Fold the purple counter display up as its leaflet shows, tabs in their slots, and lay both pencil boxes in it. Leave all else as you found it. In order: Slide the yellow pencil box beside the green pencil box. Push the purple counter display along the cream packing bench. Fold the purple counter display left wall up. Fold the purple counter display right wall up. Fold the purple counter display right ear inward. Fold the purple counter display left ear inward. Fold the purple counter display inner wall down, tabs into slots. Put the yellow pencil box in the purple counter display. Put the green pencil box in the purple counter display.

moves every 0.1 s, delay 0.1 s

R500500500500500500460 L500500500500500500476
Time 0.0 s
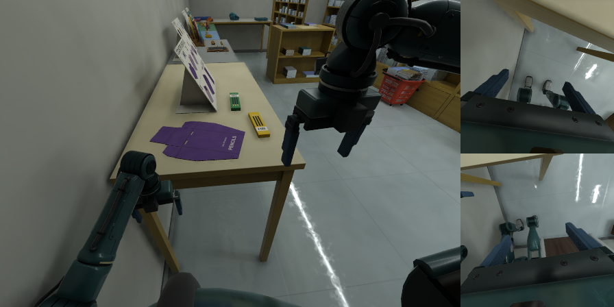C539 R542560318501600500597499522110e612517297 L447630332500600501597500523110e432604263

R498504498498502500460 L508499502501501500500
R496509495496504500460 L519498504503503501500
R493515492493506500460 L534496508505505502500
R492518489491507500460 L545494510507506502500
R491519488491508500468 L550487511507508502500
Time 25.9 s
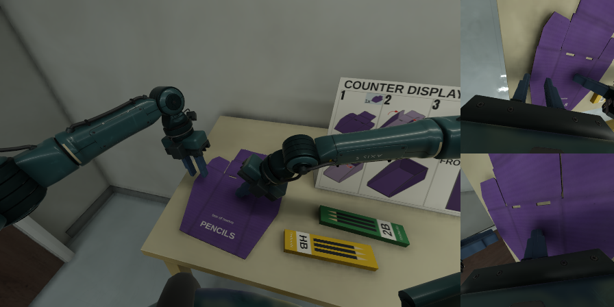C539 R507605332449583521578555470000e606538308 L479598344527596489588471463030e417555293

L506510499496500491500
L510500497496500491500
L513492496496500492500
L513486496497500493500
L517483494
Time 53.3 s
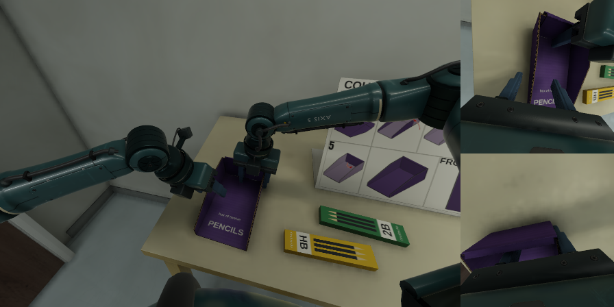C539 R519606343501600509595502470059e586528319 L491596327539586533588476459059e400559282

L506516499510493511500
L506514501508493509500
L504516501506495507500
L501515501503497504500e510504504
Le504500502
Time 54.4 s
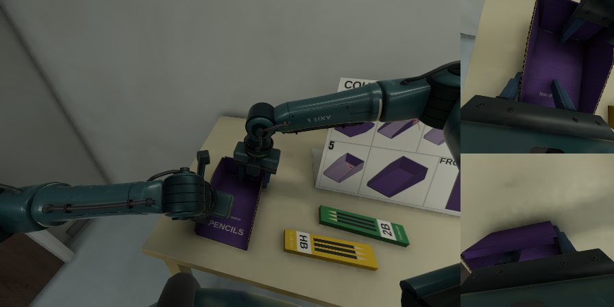C539 R519605344501600509595502470059e586528319 L494603325518583553595499470058e409561288

R500507502499500498500 L501513501
R500504503 L500513502
R500500505
R501497507 L501513501
R501494510
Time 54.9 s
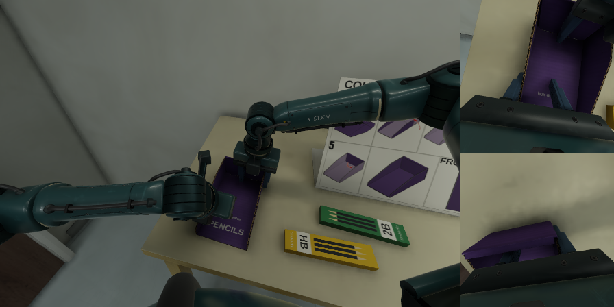C539 R519605343502600508596501471059e586528319 L495603325519583553595498469050e410561288

R502494510
R502497510
R502503509
R502510507
R502516507
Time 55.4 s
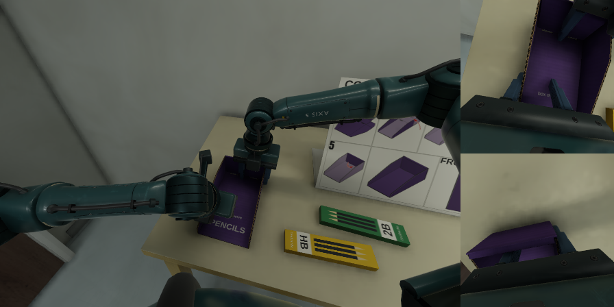C539 R519604345503600507596500472059e585528319 L495603325518582554596498471050e410561288

R502513507
hold
R502513507501502499500
hold
hold
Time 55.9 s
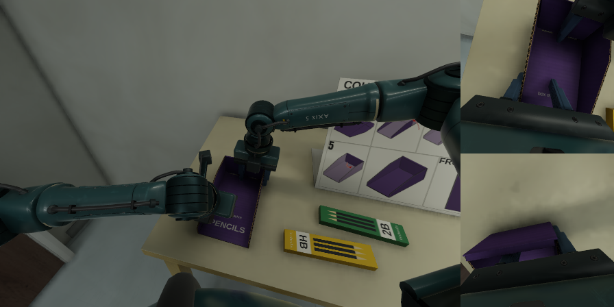C539 R519606346501600508596501472059e586529320 L495604326518582554596498471050e410562288

L498504499495504498500
L497494500493507492500
L495483503490509489500
L493474507489509488481
R503512503 L493474516487508489500
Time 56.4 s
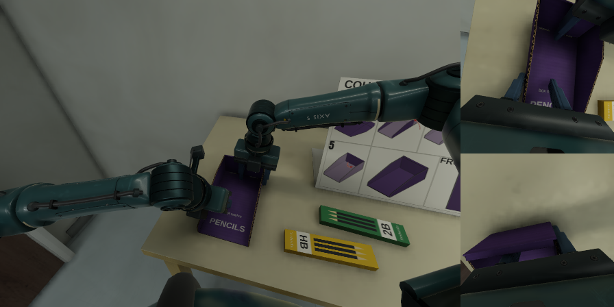C539 R519605346500600508596502472059e586529319 L494600325530583546592486464048e404560285

L495478524485508490500
L501482533484507490500
L507486537483506491500
L511492538482504493500
L513497538482503495500
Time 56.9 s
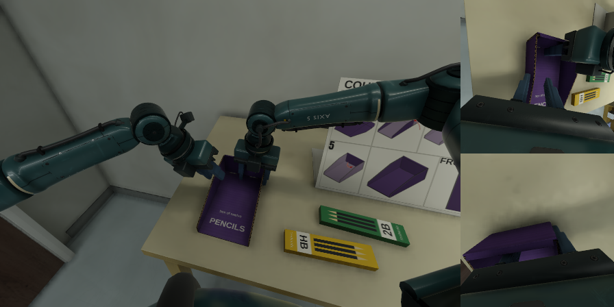C539 R519606346500600509596503472059e586529319 L493589338550585519582460460029e404556286

L512500535482501498500
L511502532483500501500
L509504525485500503500
L508506518488500503500
L507510510492499503500
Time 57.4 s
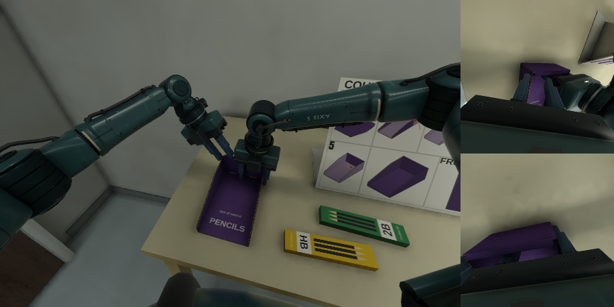C539 R519606346500600509596503472059e586529319 L499588354553584491580447472030e429552297

L505514505497499502500
R503512503 L503516502
R503512504 L502515501
R503509505e492498503 L502518501
R503505505 L502520501
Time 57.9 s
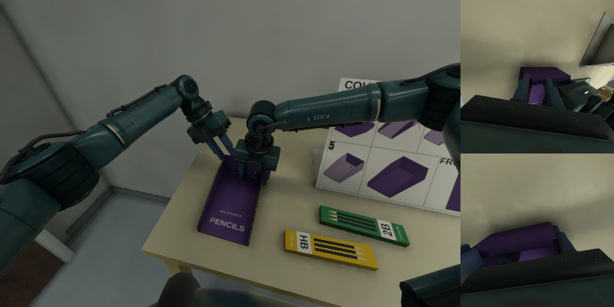C539 R519606346500600509596503471059e586529319 L501590357552584485581446475030e438551299

R503504505 L502521501
hold
hold
hold
R501502502500500498500 L501517501
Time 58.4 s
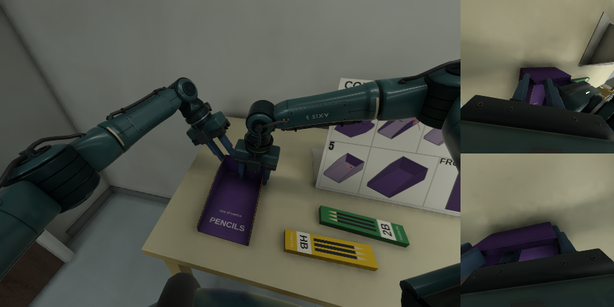C539 R519606347501600508596502472059e586528319 L501591357554583485579444475031e438552299

R500497498 L500514501
R499487495 L500504501
R499474493499500500500 L498493501
R501460492499503500500 L491482501502500506500
R503453488499507499510 L480475501502499508500e488480500
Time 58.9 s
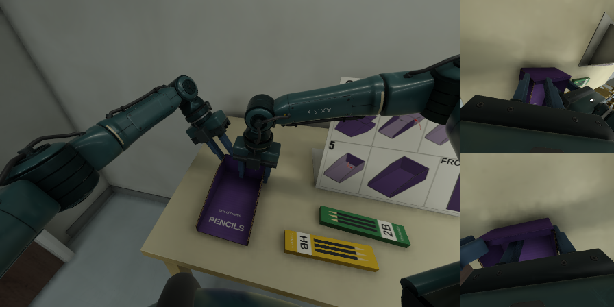C539 R519600344502600508596500472059e586525318 L500590356552584484580446476029e437550298

R505461482500516498500 L464479499502495510500e472480498
R508476475501524497500 L451485496501491512500e460487493
R511490471502529496500 L443490494501489513500e456491490
R512497470502530496500 L441491494500488513500e459489488
R512501470501531496500e501490495 L440493493500487513500
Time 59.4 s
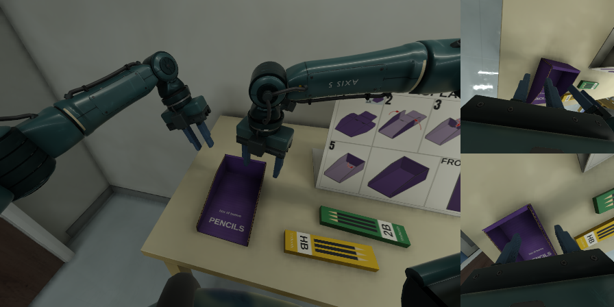C539 R522584334508599508582498443069e590516313 L481580355537592491591462484029e423543296

R511502470501531496500 L440494493500487513500
R510500469502531496500 L440493493500487513500
R511501469502531496500 L440493492500487512500
R512503469501531496500 L441493492500487512500
R511506469501530496500 L442493492500488513500
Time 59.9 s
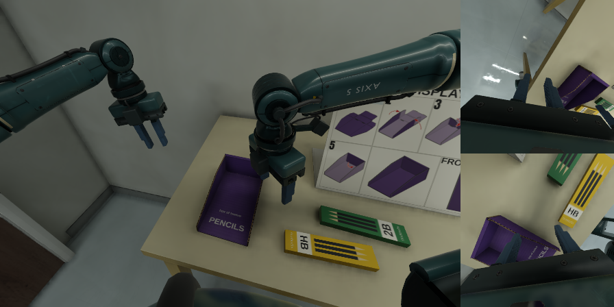C539 R528584318518598505540497408069e590511311 L450576351517599498598483506029e404537287

R511514469502530496500e498497500 L450494494500489511500
R510522470502530497500e496499502 L462495495500492508500
R509526475501526497500e495505505 L479497497500495505500
R507524481501520498500
R504516489501511499500 L499501500
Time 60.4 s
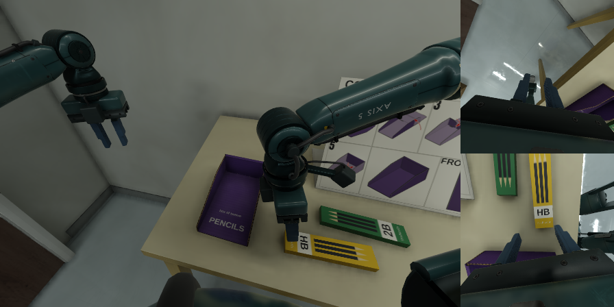C539 R534592303525597496489499401069e589511312 L428573348501600500597499523029e396534281

hold
hold
hold
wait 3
R499500500
hold
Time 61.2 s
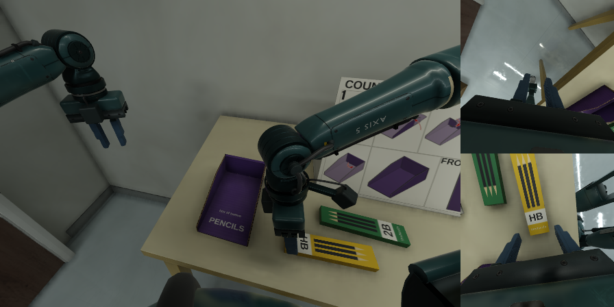C539 R535596300525597495480500402069e589513313 L427573347500600500597500523029e396534281

hold
hold
R501507499
R501515498
R501519498
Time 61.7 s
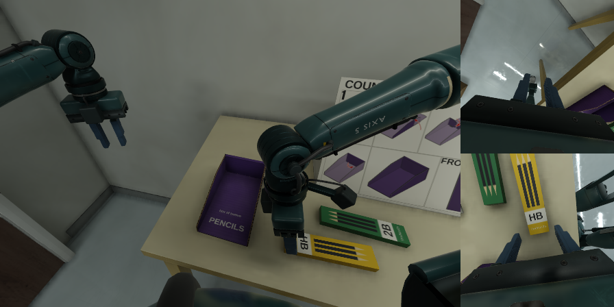C539 R535596300525597495480500402069e588513313 L427573347500600500597500523029e396534281

R501518499
R500515499
R500512500500500500470
R500507500
hold
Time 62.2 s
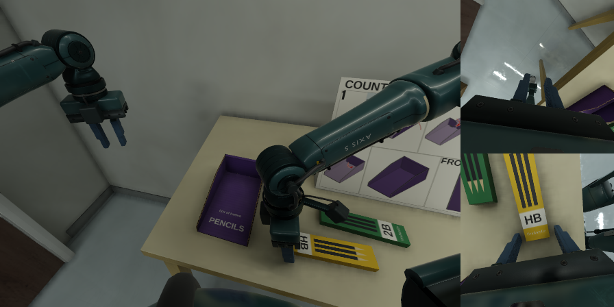C539 R535605299525597495480500402062e586518316 L427573347500600500597500523029e396534281

hold
hold
hold
R500499500500500500492
R500490500
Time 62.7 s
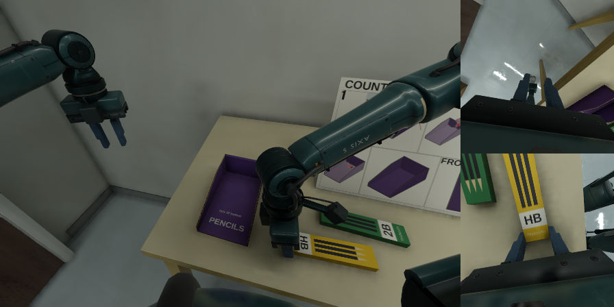C539 R535605299525597495480500402045e586518316 L427573347500600500597500523029e396534281

R500478500
R499466500500498500504e506479489
R496459501500495500500
R490461502500487499500
R485470503499479499500
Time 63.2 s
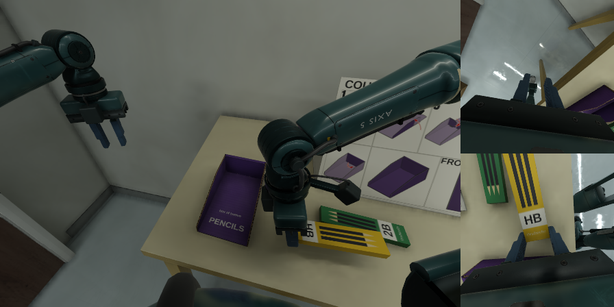C539 R534591299525597497485500401045e589511312 L427573347500600500597500523029e396534281

R480483504499473499500
R478493504500471500500
R478500504500471500500
R478502505500471501500e478498506
R478502505500470501500
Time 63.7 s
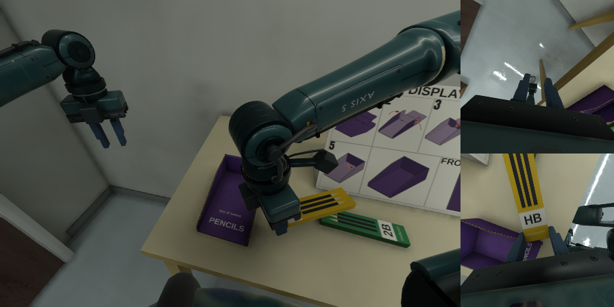C539 R523585301525597508533500406045e579507314 L427573347500600500597500523029e396534281

R477501504501470500500
R477502504501471500500
R477502504500471500500
R477502504500470500500
R477501504500470500500
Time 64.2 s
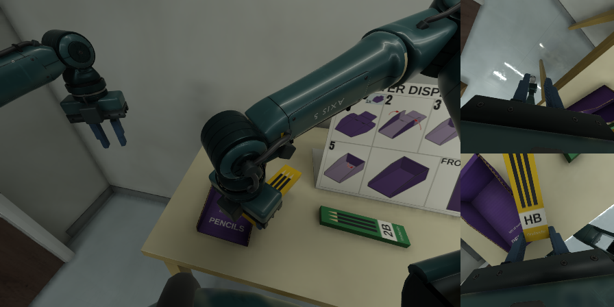C539 R512586304517597520577500436045e569507317 L427573347500600500597500523029e396534281

R478501504500472500500e488501502
R480501503500475501500
R487501502501484501500
hold
hold
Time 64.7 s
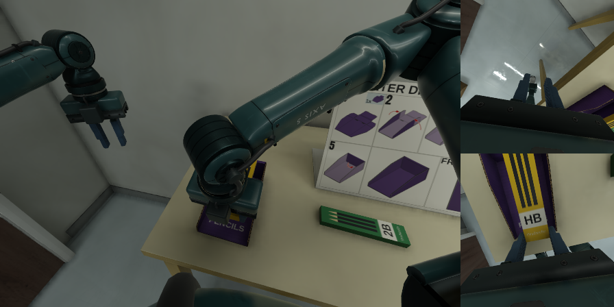C539 R502586305507597525596500472045e564509318 L427573347500600500597500523029e396534281

hold
hold
R501511500
R501524499
R501533499
R501535499
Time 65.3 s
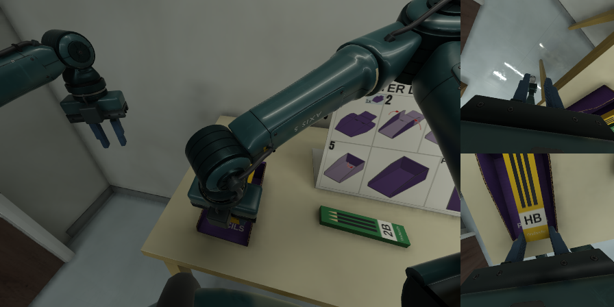C539 R503591305507597525596500471045e563511319 L427573347500600500597500523029e396534281

R502529499
R503521499
R502511499
R501506499500500500510
R500502500500500499505
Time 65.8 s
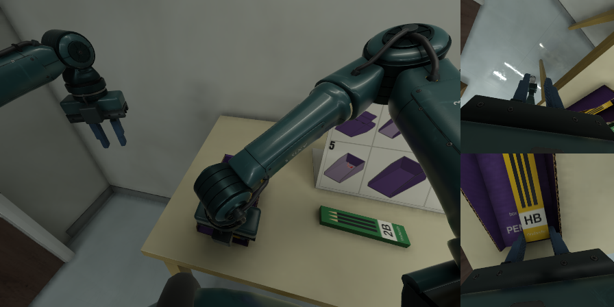C539 R504604305507597525596500471045e560519322 L427573347500600500597500523029e396534281

hold
hold
hold
hold
R500497500
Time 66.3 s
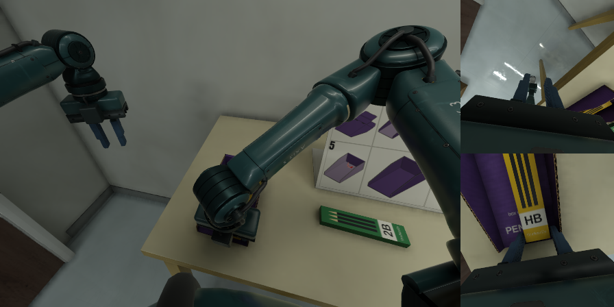C539 R504604305508597525596500471050e559519322 L427573347500600500597500523029e396534281

R500487500
R501475500e508482494
R504463501500503501500e514475490
R510456502500508500518
R522463505500518500500
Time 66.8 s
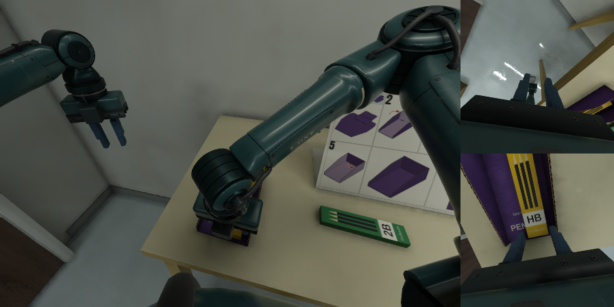C539 R504595305508597525595500470050e562513320 L427573347500600500597500523029e396534281

R534476507500527500500
R541489508499532500500
R542496509499533499500
R542500509500533499500e536502487
R541500508500533499500e536503485
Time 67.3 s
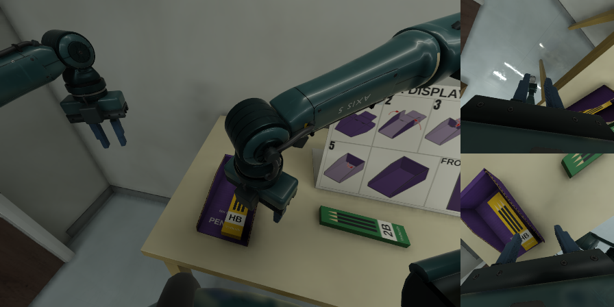C539 R521584308517597518572500431068e580508314 L427573347500600500597500523029e396534281

R541500508500533500500e537505483
R541500508500533500500
R541501508500533499500
R541503507500532499500
R541512508500532499500
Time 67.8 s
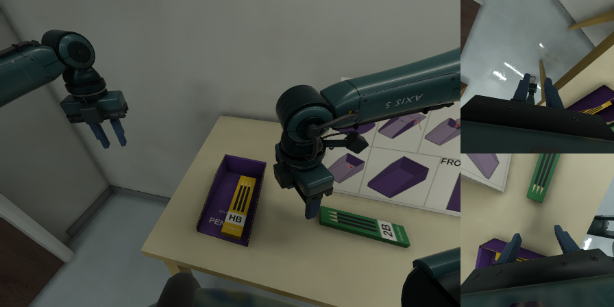C539 R542584312525597505521500402068e600512305 L427574347500600500597500523029e396534281

R539521508500531499500
R532527506500526499500
R523526504500519499500e518521489
R513516502500510500500e509516494
hold
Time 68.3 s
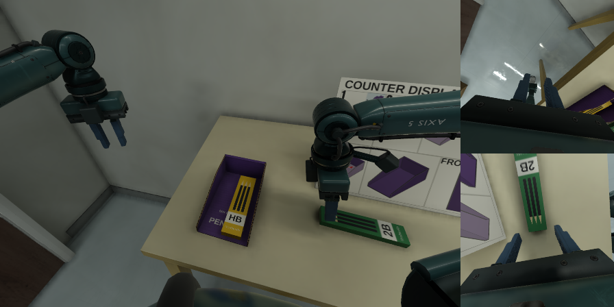C539 R559594315525597492472499404068e614523297 L427573347500600500597500523029e396534281

hold
hold
hold
hold
R500508499
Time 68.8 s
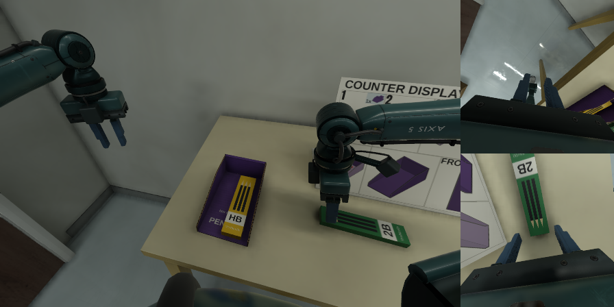C539 R560595315524597492469499405068e615525296 L427573347500600500597500523029e396534281

R500516498
R500519498
R500517499
R500515499e501510502
R501512500501500500470e501511501
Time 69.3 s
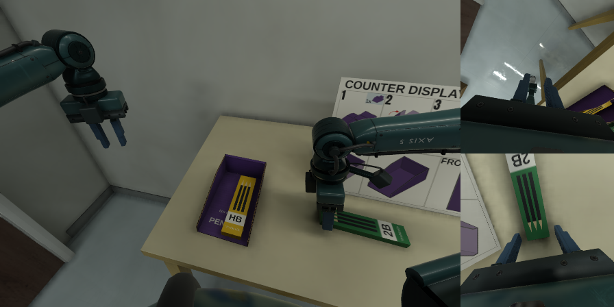C539 R560603315524597492470499405068e615527297 L427573347500600500597500523029e396534281

R501507500e501507500
hold
hold
hold
hold
